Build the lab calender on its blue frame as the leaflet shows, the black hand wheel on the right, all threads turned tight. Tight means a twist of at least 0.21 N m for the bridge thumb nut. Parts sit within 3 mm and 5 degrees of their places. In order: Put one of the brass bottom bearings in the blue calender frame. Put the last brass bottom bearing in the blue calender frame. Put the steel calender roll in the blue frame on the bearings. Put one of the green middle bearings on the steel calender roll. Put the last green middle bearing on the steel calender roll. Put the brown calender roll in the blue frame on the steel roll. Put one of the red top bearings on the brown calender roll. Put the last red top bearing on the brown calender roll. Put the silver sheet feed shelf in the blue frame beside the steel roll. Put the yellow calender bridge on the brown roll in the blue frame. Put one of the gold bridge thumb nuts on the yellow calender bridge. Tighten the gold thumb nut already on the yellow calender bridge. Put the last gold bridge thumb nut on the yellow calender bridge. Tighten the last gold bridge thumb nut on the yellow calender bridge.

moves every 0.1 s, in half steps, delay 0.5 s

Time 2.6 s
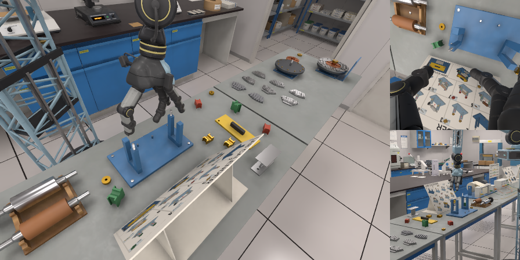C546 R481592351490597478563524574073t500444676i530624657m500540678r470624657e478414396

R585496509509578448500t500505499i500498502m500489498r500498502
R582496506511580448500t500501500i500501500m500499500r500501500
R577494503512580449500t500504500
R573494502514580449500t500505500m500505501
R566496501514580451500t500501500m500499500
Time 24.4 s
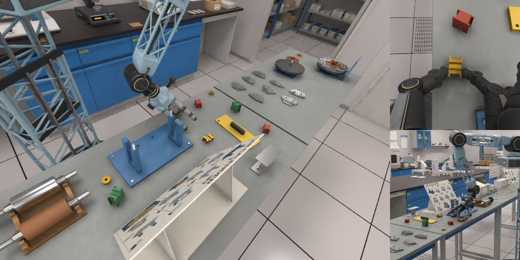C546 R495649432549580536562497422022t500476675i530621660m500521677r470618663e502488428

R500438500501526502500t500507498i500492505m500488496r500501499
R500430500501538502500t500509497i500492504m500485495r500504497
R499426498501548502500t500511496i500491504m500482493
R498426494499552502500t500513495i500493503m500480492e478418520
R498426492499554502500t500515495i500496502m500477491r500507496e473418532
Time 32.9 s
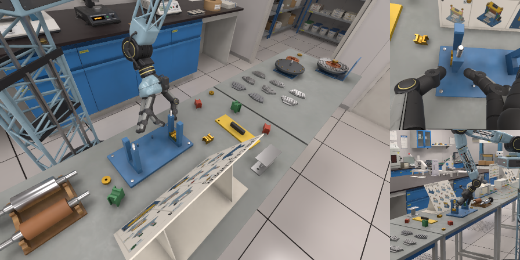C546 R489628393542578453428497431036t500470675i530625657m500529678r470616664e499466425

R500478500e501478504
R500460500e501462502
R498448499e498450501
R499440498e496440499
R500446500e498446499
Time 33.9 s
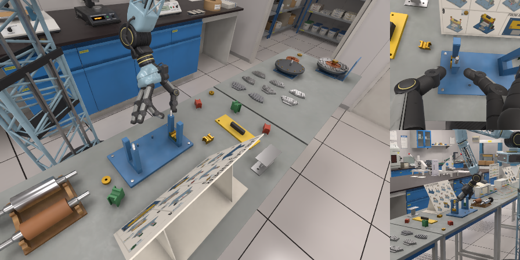C546 R488616393542578453428497431036t500470675i530625657m500529678r470625657e498455426

hold
hold
hold
hold
R511486510500506500500t500498500m500502500
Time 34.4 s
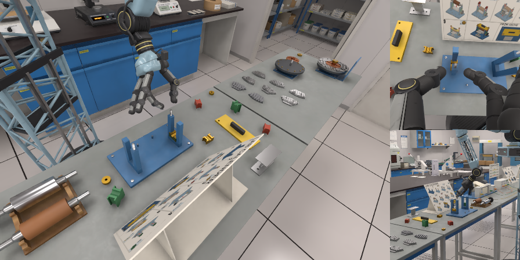C546 R488605393542578453428497431036t500470675i530625657m500529678r470625657e498443425

R522472521500514500500t500495500m500505500
R533462533500524500500
R538460536500532500500
R546466536500538500500
R552478532501540502500
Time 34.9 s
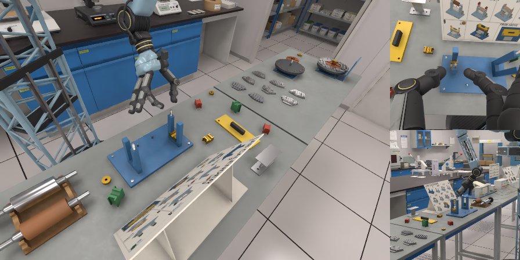C546 R488606393542578453428497431036t500469675i530625657m500529678r470625657e498443426

R558496526501544502500e495484503
R566512516502548501500e508510467
R569532503502550501500e519538454
R571546494502552499500e525558454
R568554491502552499500
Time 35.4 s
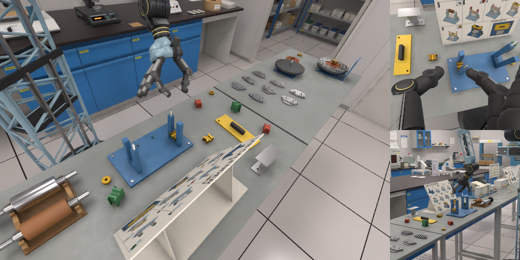C546 R497597401529578444413497452045t500465675i530625657m500533678r470625657e493430434

R564560485502552499500
R559564479502552499500
R556566475502552499500
R552568478502552499500
R550568477501552498500
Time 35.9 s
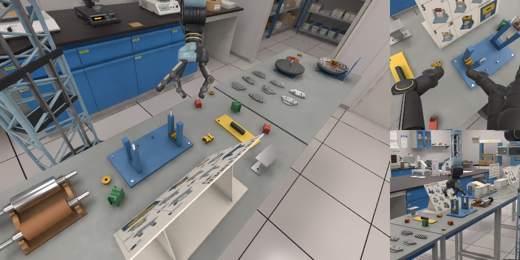C546 R514603403502578438400497493046t500465675i530625657m500534678r470625657e496434429

R545568476501550498500
R541566475501546498500
R534560481501536498500
R527550485501528498500
R516534492501516498500
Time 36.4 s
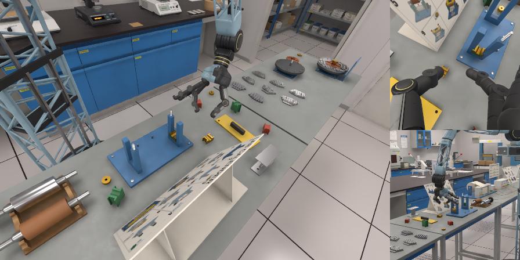C546 R528620399473579445408496540046t500465675i530625657m500534678r470625657e501459414

R507522494499508498500
R503510497499502498500
hold
hold
hold
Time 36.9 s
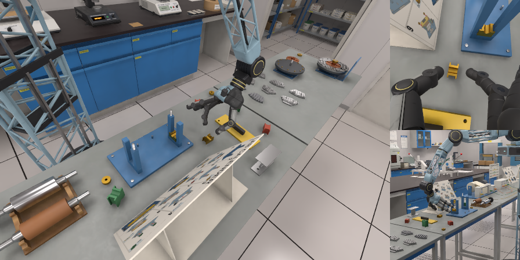C546 R536635394456579458427496569046t500465675i530625657m500534678r470625657e501485405

R500512500m500499500
R502526499t500503500m500497500
R500538500t500505499i500499501m500491498r500498502
R502538499t500500501i500500499m500499500r500500501
R500534500t500501500m500498500
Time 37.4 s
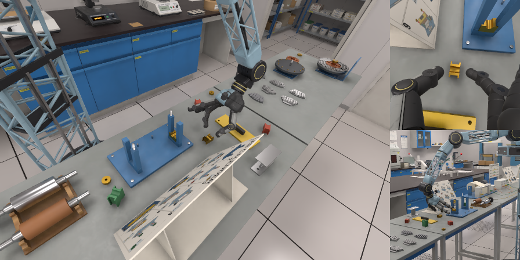C546 R537638394456580459429496570046t500465675i530625657m500534678r470625657e501489405

R500528500t500507499i500498502m500489498r500496504
R500520500t500501500i500503497m500500501r500500499
R500512500t500503501m500499501r500501499
Rt500504501m500503501
Rt500508500m500501500
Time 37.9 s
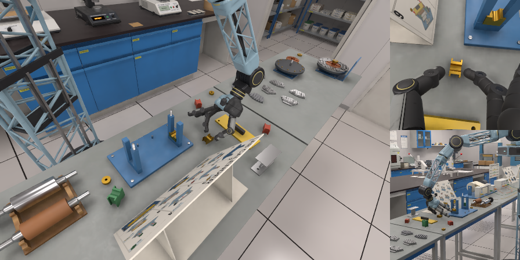C546 R537645394456580459429496570039t500467675i530623659m500529677r470624657e500497406

Rt500505499m500497499
Rt500510496i500502498m500482494r500500499
Rt500517493i500498501m500468488r500496503
Rt500523490i500495504m500463483r500493505
R500496500t500521491i500494505m500467485r500494505
